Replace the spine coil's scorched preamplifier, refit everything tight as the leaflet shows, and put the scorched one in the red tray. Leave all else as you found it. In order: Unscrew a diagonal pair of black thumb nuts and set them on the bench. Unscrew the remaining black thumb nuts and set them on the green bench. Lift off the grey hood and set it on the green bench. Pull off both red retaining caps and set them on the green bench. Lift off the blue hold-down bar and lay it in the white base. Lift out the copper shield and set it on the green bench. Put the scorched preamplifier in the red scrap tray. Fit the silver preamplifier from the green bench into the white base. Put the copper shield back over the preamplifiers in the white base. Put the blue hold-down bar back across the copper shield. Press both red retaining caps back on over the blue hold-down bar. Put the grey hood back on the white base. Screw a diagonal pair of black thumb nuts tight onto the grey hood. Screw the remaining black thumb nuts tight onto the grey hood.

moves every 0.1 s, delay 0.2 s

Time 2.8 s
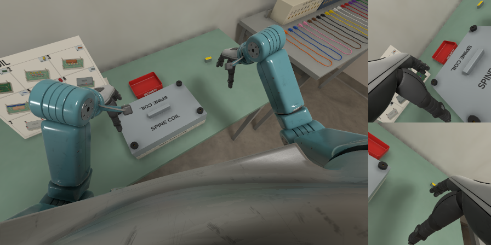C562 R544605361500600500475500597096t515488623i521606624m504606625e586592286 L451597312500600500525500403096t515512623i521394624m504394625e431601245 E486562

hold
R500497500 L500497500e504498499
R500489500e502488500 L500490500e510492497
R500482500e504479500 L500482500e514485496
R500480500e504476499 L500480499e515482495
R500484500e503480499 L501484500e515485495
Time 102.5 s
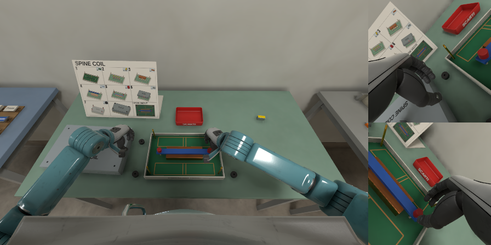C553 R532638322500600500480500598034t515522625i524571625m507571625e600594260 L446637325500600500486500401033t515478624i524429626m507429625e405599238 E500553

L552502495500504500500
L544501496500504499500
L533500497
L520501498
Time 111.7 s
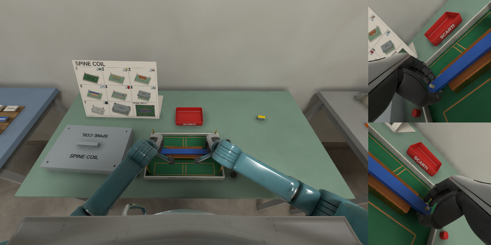C553 R532649322500600499501501600028t515525624i524568625m506568625e593599256 L476649323500600500499500400028t515475624i524433626m506432625e431608240 E500553

Rt500504500i500495500m500495500 Lt500497500i500506500m500505500
Rt500502499i499499499m500499499 Lt500499500i500503499m500501499
Rt501507498i499498499m500498498 Lt500494498i499504498m500502498
Rt501512497i499496499m500496498 Lt501489498i499505498m500504498
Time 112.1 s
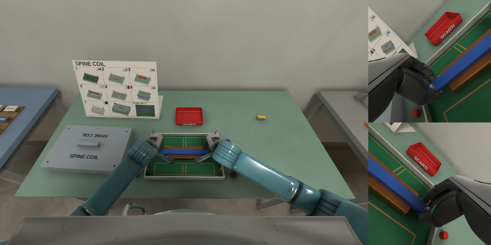C553 R532649322500600499501501600022t515527624i524564625m506564625e593599256 L476649323500600500499500400021t515473624i524437626m506437625e431608240 E500553

Rt501512497i499495499 Lt501488497i499506498m500505498
Ri499494498m500494498 Li499507498
R500498500t501511497 L500498500i499508498m500506498
R500496500 L500496500
R500493500 L500494500
R499492500 L500492500
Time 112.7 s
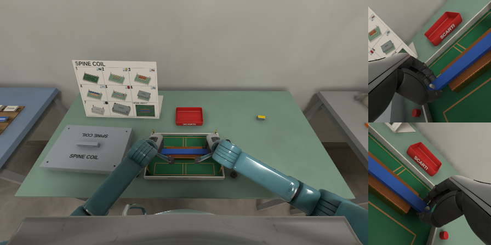C553 R532649322500600499501501600020t515529624i524563625m506564625e593599256 L476649323500600500499500400019t515471624i524437626m506437625e431608240 E500553

R500491500 L500490500
R500489500 L500489500
R500488500 L500488500
R500491500 L501491500
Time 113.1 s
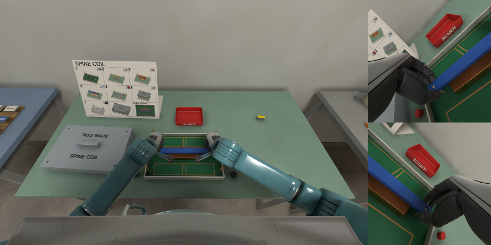C553 R532646322500600499501501600020t515529624i524563625m506564625e593599257 L476646323500600500499500400019t515472624i524437626m507437625e431608240 E500553

L500495500
R500499500
hold
hold
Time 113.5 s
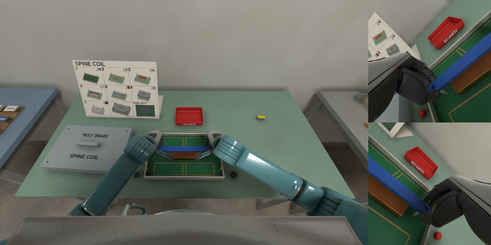C553 R532642322500600499501501600020t515529624i524563625m506564625e593598257 L476642323500600500499500400019t515472624i524438626m507437625e431608241 E500553

R500499488 L500500488
R500499474 L500499475
R500501464e509502481 L500500465500501500500
R499505463e508502480 L500504464
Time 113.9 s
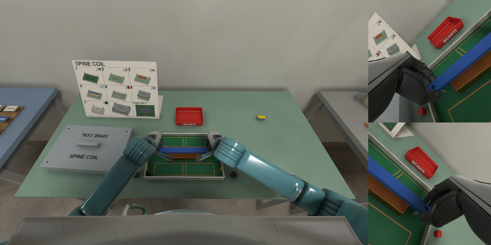C553 R532642318500600499501501600020t515529624i524563625m506564625e594599256 L476642319500600500499500400019t515472624i524438626m507437625e431608239 E500553

R500515475e504503483 L500515475
R500523488e500503488 L500524488
R500527497e498503493 L500527497
R499525499e497502496 L500525499
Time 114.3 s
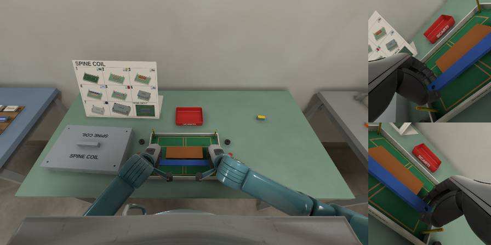C553 R532646307500600500501500600020t515529624i524563625m506564625e597600248 L476646308500600500499500400019t515472624i524438626m507438625e427608229 E500553

R500518500 L500518500
R500511500 L500512500
R500506500
L500502500
